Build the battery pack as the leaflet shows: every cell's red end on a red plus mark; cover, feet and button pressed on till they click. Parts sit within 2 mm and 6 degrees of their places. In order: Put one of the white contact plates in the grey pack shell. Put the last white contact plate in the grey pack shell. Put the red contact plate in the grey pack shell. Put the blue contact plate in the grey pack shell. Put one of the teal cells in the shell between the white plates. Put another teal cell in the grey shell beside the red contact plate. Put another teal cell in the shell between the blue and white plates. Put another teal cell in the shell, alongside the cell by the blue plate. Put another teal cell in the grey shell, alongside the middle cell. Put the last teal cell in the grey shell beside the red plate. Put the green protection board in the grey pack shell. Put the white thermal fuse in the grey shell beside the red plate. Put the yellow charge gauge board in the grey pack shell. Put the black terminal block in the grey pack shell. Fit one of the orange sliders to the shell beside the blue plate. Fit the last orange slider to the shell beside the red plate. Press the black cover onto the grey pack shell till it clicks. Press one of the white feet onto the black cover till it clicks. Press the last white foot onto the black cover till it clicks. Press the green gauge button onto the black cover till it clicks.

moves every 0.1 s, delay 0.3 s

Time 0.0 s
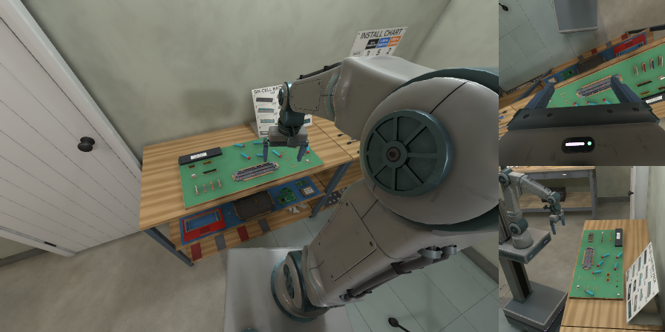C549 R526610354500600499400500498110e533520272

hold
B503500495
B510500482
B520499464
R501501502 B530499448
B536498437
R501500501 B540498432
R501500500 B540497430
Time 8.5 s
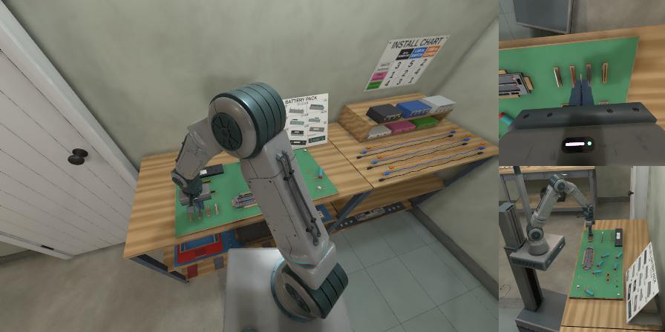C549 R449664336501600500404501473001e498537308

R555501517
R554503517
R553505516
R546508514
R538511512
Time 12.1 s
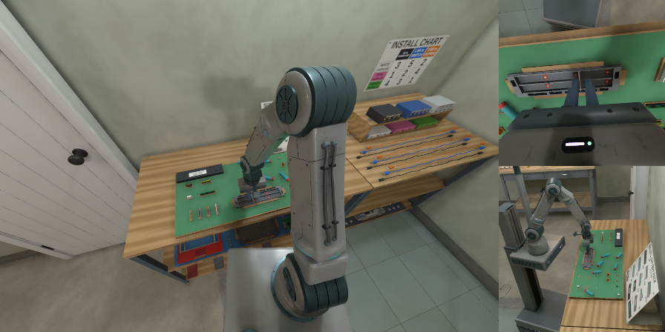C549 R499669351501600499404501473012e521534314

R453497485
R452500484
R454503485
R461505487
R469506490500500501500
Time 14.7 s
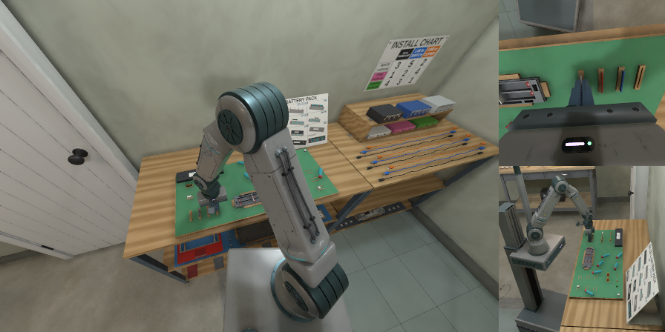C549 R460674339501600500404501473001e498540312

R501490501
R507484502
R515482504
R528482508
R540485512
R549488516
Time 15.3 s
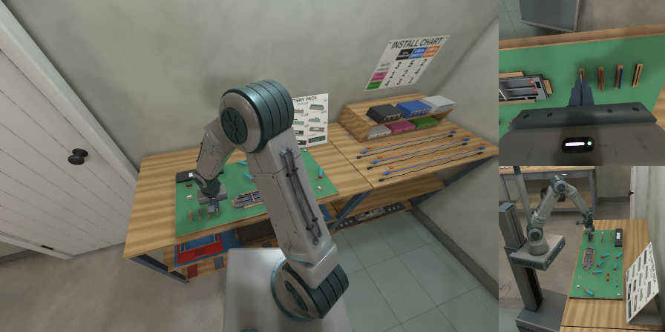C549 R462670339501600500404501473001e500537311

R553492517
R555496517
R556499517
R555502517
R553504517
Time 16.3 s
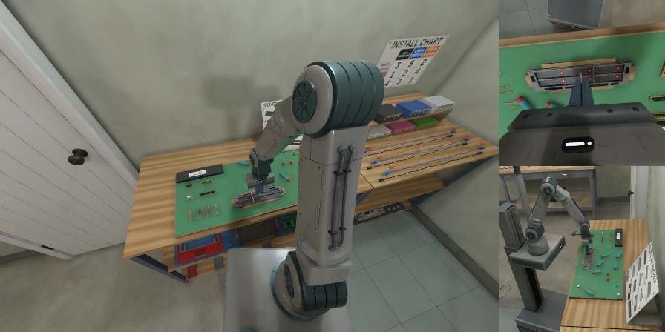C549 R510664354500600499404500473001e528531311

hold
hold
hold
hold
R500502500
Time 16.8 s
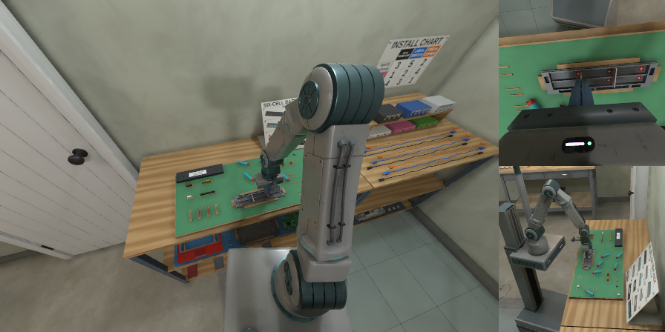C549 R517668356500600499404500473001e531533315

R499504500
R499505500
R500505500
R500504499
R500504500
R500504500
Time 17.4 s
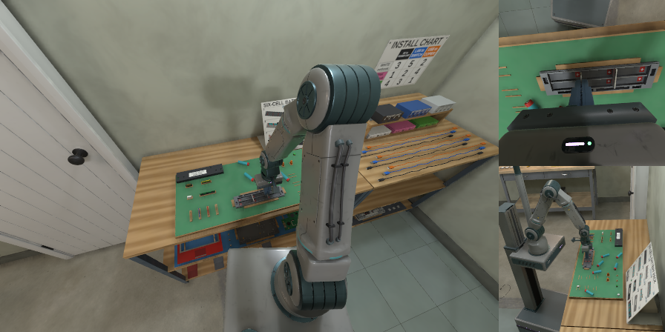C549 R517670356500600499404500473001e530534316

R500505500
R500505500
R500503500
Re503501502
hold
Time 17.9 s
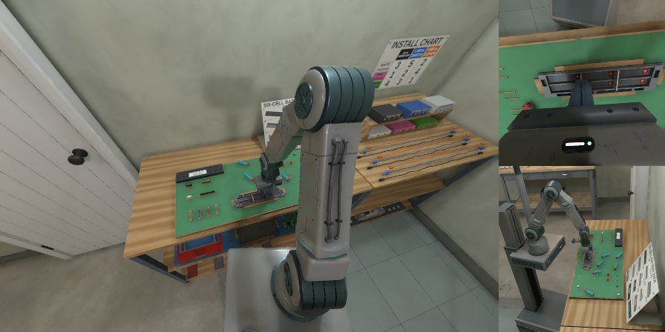C549 R517672356500600499404500473001e530535318

hold
hold
R500500500500500500511
hold
hold
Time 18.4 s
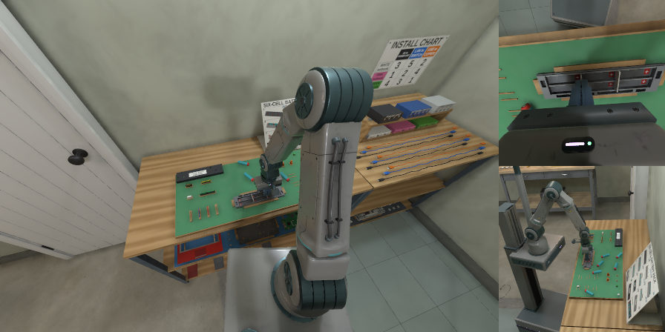C549 R517673356500600499404500473001e530536319

hold
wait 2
R500495500
R499490499
R492486497
R483486495
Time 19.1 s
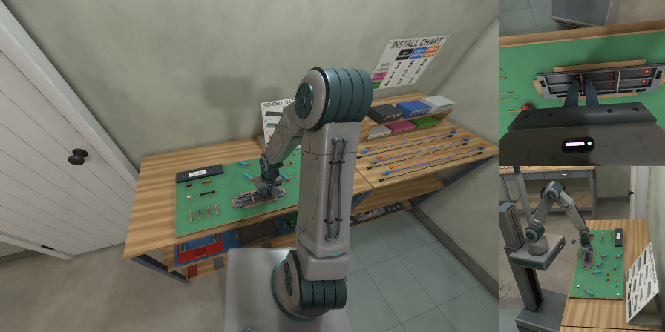C549 R517672356500600499404500473012e531535318

R470488491
R461490488500500500504
R453492485
R449495485
R448497484
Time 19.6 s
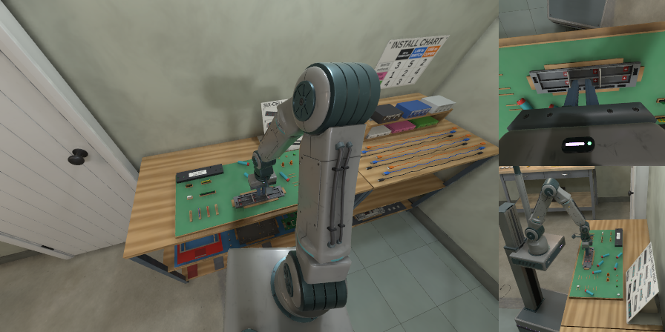C549 R508666353500600499404500473012e528532313

R448499484
R447500484
R447501484
R449503484
R451505484
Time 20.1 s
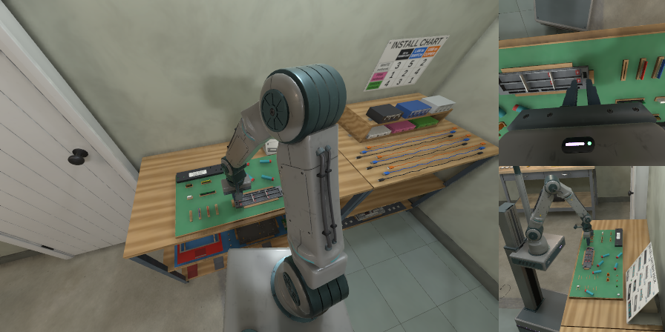C549 R482664345501600500404501473016e515532309

R457507486
R465508489
R477509493
R486509496
R494506498
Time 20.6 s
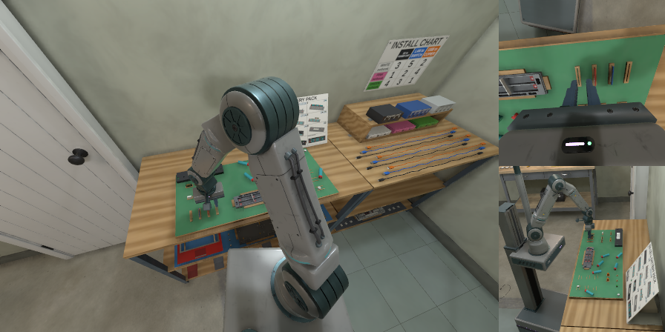C549 R457667338501600500404501473016e500536308

hold
hold
hold
hold
R500503500
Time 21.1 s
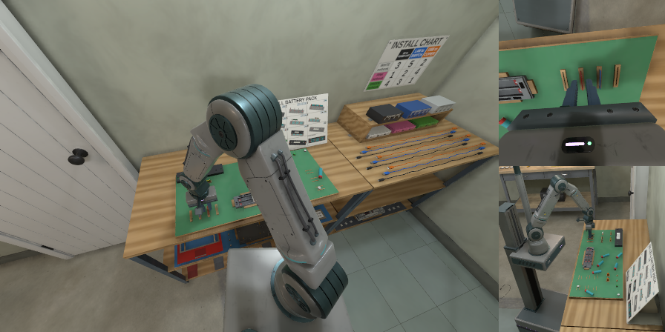C549 R451670336501600500404501473016e495539309

R500507501
R500509501
R500508500
R500506500
hold
hold
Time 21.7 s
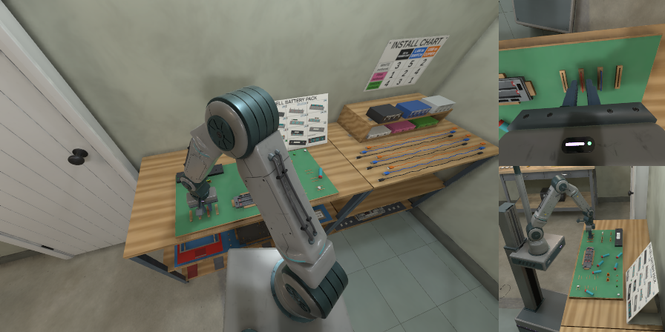C549 R451672336501600500404501473016e493541311

R500500500500500500484
hold
hold
hold
hold
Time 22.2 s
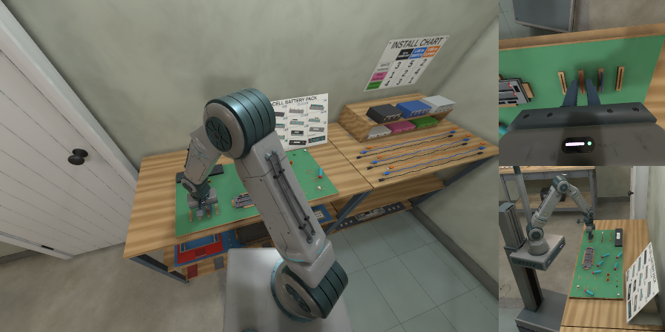C549 R451674336501600500404501473016e492542311

hold
R501496500
R502491500
R506485502
R514481504
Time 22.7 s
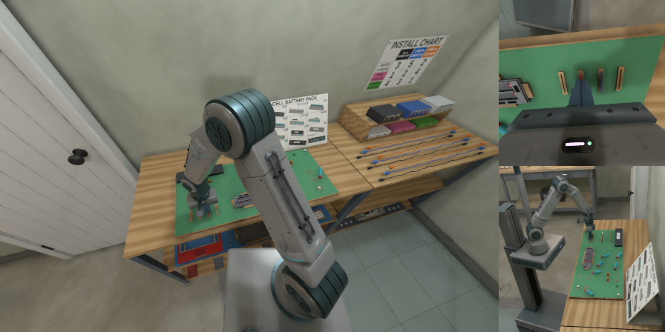C549 R451674336501600500404501473001e492542311

R527481509
R539485513
R548492516
R551498517
R546503515
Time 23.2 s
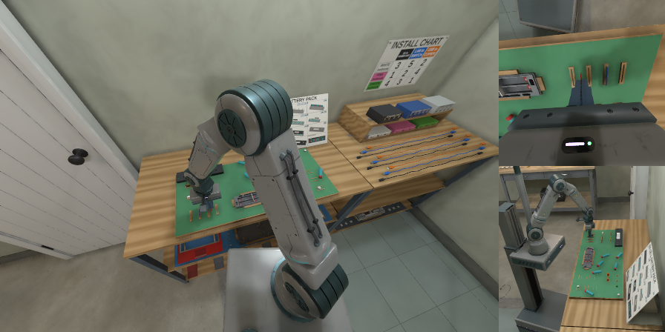C549 R459665339501600500404501473001e503535308

R538507513
R526510509
R515511505
R506507502
hold
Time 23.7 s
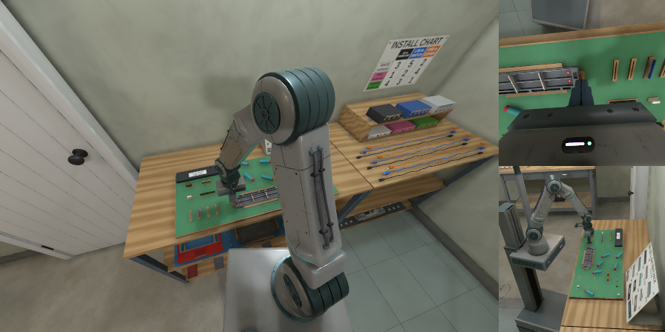C549 R480665346500600499404500473001e512533310

hold
hold
R500501500
R500502500
R500504500
R500505500
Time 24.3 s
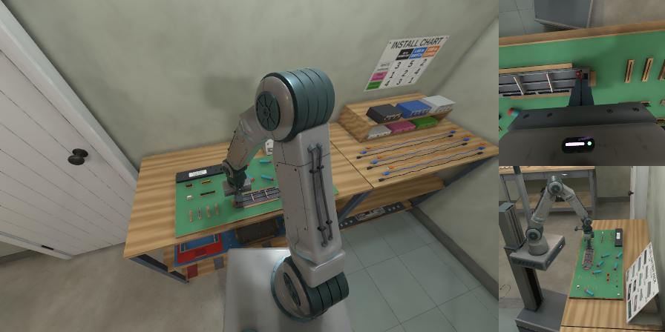C549 R485669347501600499404501473001e513534313

R500505500
R500504500
R500504500
R500505500
R500506500
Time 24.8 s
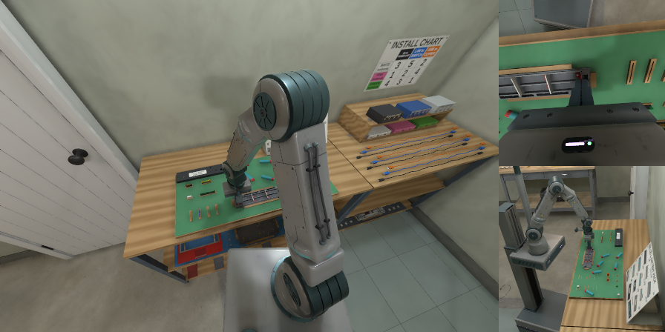C549 R485671347501600499404501473001e512535314

R500504499
hold
hold
R500500500500500500511
hold
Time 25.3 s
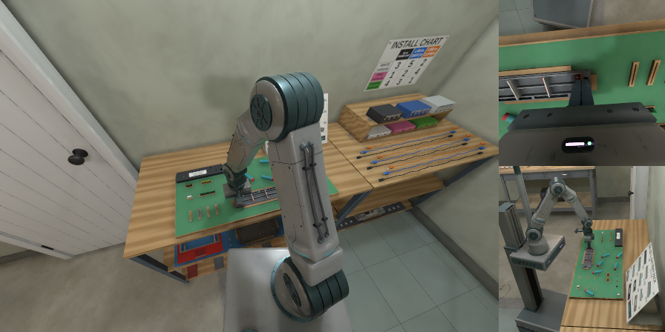C549 R484673347501600499404501473001e511536315

hold
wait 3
R500495500
R499490500
R493487497
R484486495
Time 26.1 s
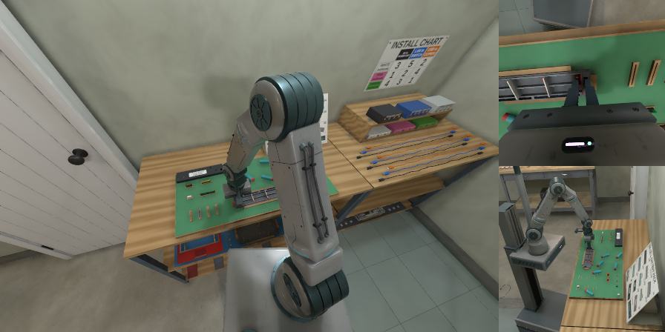C549 R484673347501600499404501473012e511536315

R472488491
R462491488500500500504
R454495485
R450498484e479507498
R451501483e477509500
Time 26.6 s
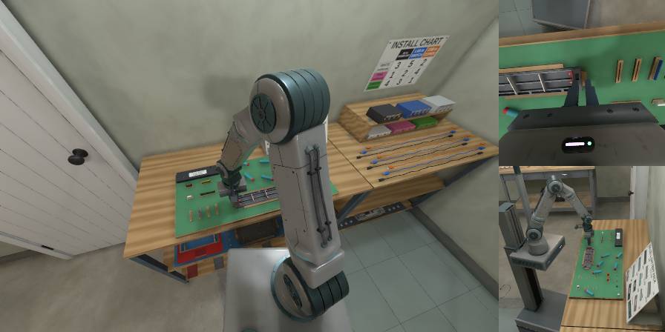C549 R476666344501600500404501473014e508534310

R453502485e475510499
R458504486e475510499
R466507489e479510500
R478508493e484509501
R487509496e489507501
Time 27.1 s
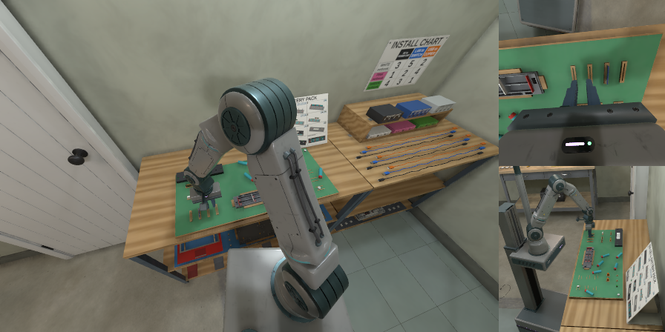C549 R453666337501600500404501473016e498537309

R494505498500500501500e495504501
Re499501501
hold
hold
R500504500
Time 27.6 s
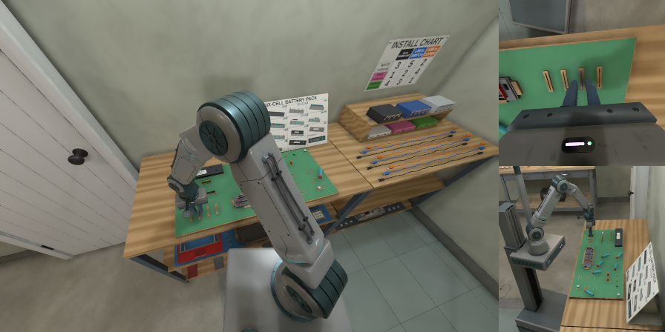C549 R442670334501600500404501473016e490542309

R500507500
R501509500
R501508500
R500506500
R500503500
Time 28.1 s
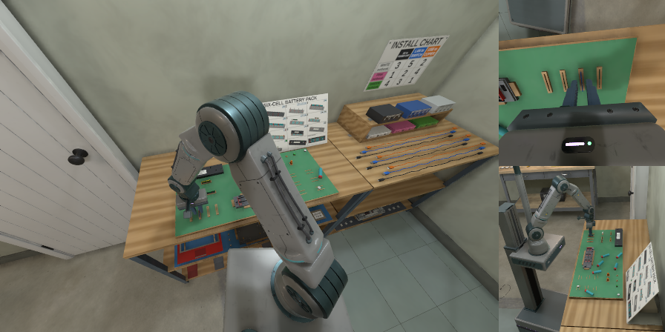C549 R442672334501600500404500473016e489543310

hold
hold
R500500500500500500484
hold
hold
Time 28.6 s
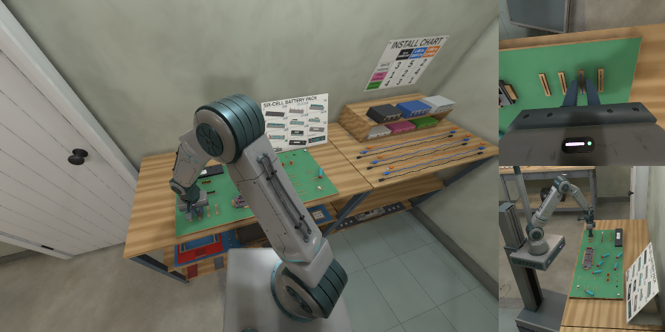C549 R442674334501600500404500473016e488544311

hold
hold
hold
R500496500
R501491500
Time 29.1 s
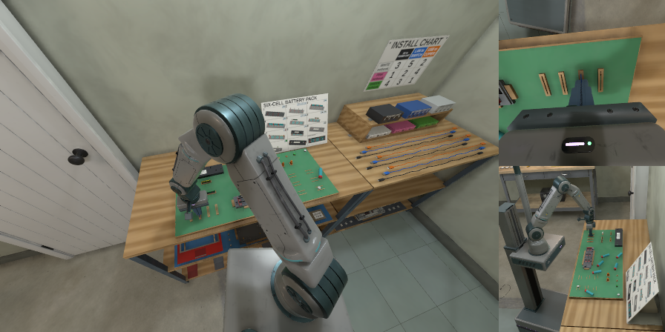C549 R442674334501600500404501473001e488544311

R507485502
R515482504
R528481509
R540483512
R549487515
R553490516
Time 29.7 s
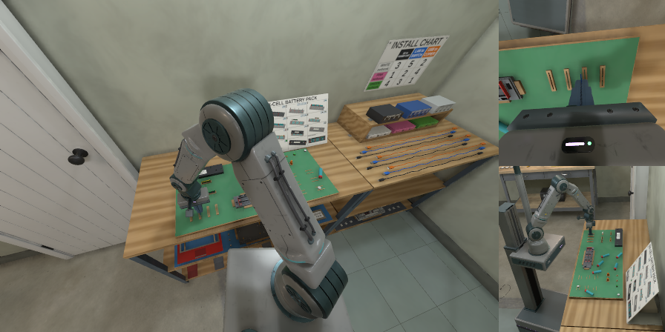C549 R445668334501600500404500473001e493540309

R555493517
R555495517
R555496517
R555497517
R556499516
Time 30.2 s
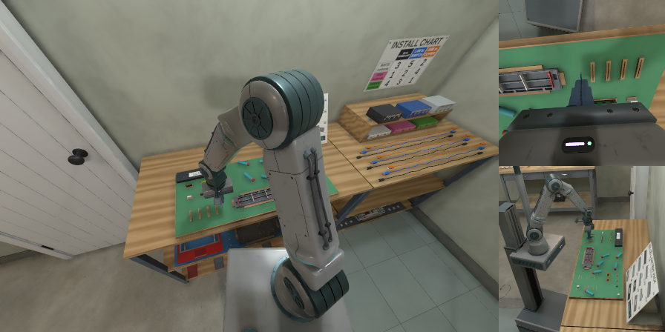C549 R470662342500600500404500473001e509532307

R556501516
R555502517
R555503517
R555505516
R553508515500500499500
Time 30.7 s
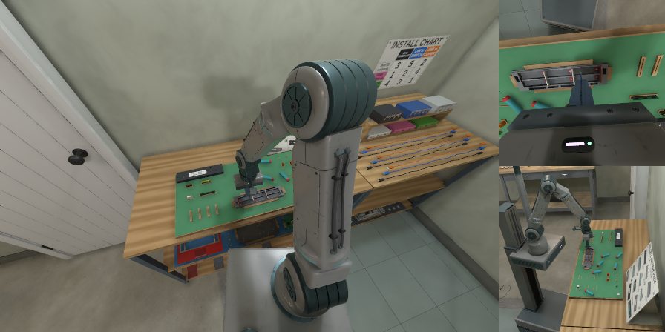C549 R499661350500600499404500473001e524530307

R546510514
R538511512
R525512508
R515511504
R506507502
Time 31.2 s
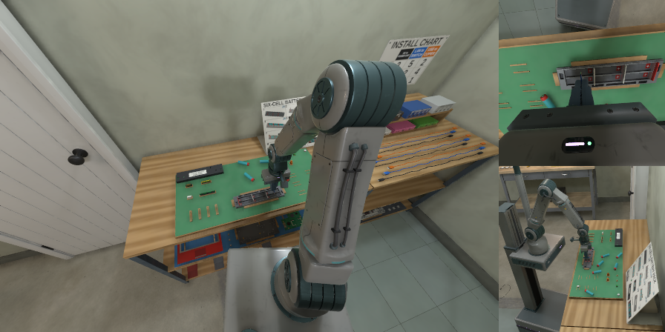C549 R526664358500600499404500473001e536531312

hold
hold
hold
R500501499
R499503500
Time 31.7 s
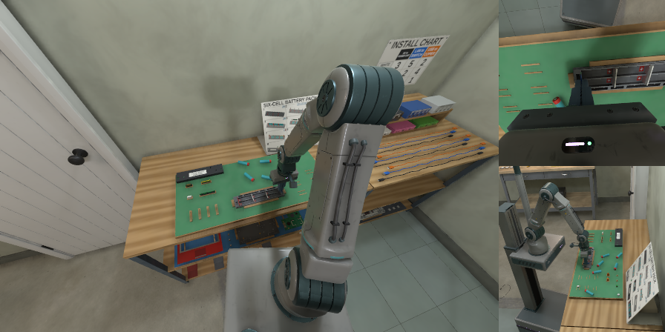C549 R534668361500600499404500473001e539534316

R499504500
R499505500
R500505499
R500504500
R500503500
R500505500
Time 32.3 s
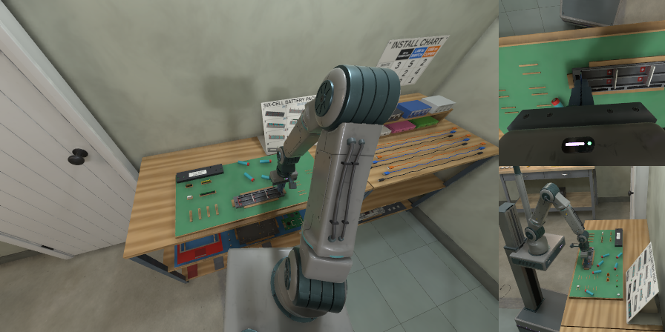C549 R533670361500600499404500473001e539535317

R500506500
R500504500
hold
hold
R501500500500500500511
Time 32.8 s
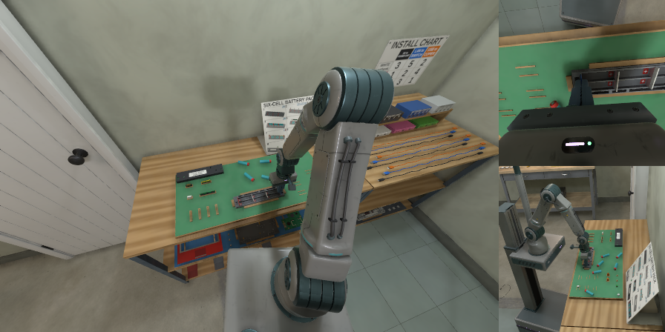C549 R533672361500600499404500473001e539536320

hold
hold
hold
hold
hold
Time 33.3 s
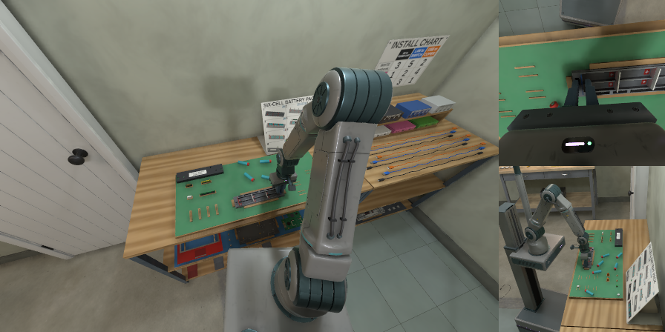C549 R534673361500600499404500473012e539536320

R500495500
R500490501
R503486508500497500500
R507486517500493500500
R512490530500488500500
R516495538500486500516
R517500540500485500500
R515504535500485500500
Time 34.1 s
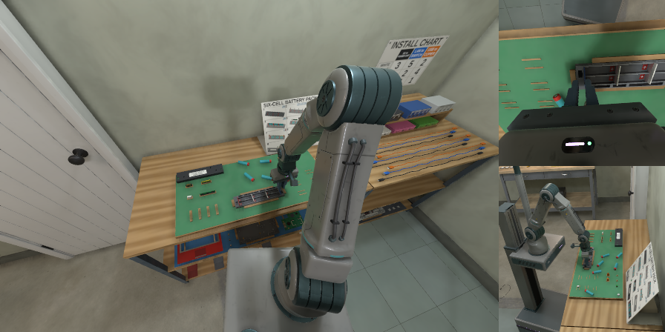C549 R535668364501600499405500468012e540535317

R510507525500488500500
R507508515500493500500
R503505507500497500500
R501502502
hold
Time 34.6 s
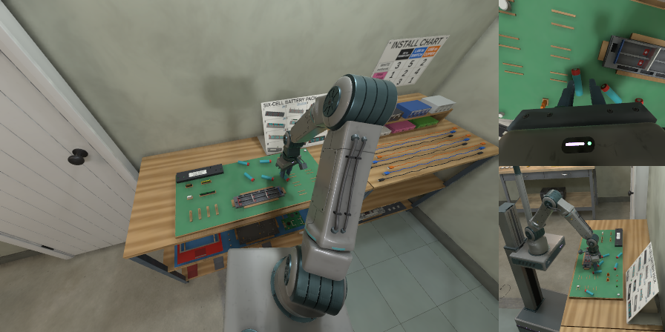C549 R542668382500600499416500445028e548542326

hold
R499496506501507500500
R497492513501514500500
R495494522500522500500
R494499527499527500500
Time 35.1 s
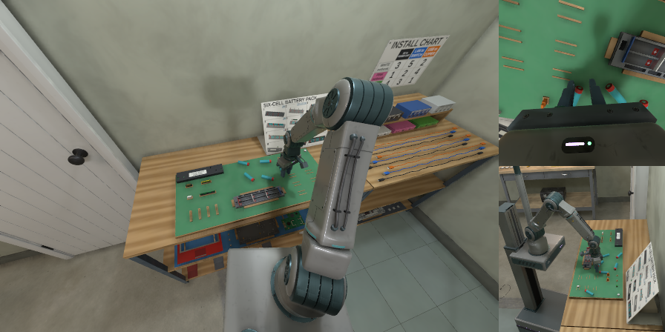C549 R543670384500600499418500443028e548544328

R495505524500523500500
R496507516500516500500
R499505507500508500500
R500502503
hold
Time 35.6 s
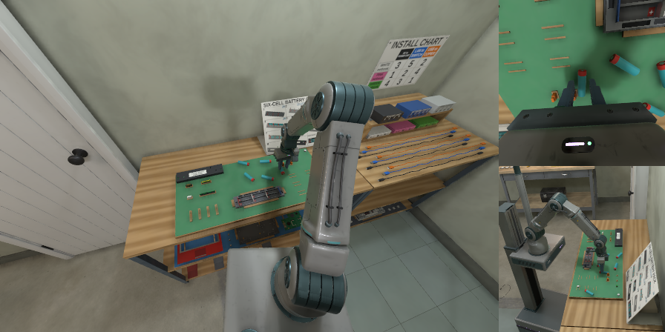C549 R541668394500600499403500477028e544547332

hold
R500504500501500500500
R500508500501501500500
R500511500
R500511500
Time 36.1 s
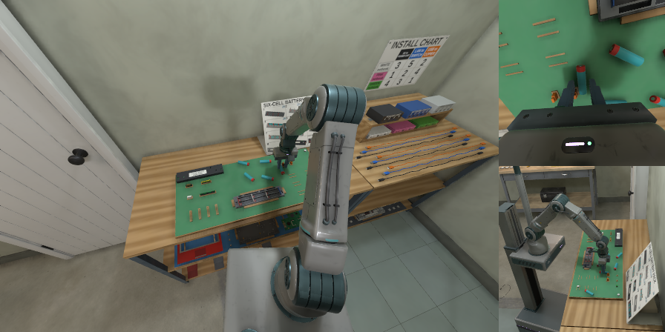C549 R541670397500600499401500483028e543549335

R500507500
R500503499
hold
R500501500
R500500500500500500472
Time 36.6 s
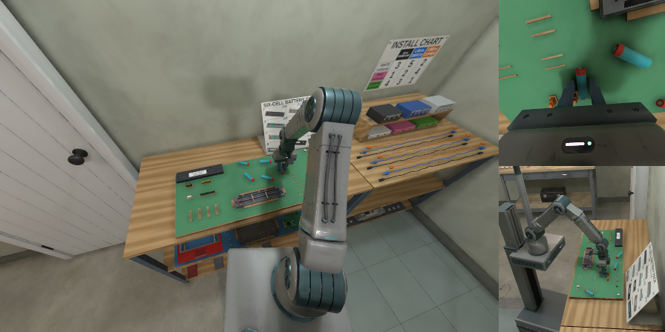C549 R541674397500600500401500484028e543551337

R500500500
hold
hold
hold
hold
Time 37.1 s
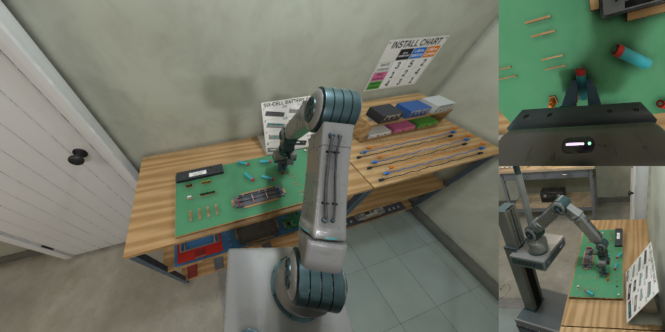C549 R541675396500600499401500484017e543551337

R500495500
R500489500
R500483500
R499480498500501500500
R492481490500509500500
R483484479500518500500
R474488469500528500500
R469492462500536500500
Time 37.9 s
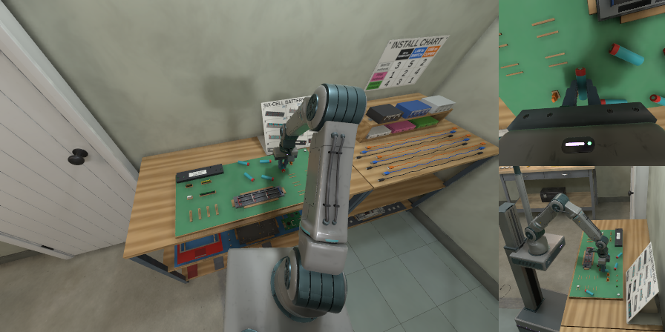C549 R540669396500600500401500485017e542548334

R466496458500540500500
R465498457500540500500
R465501457500540501500
R466503458499540501500
R471505463499540500500
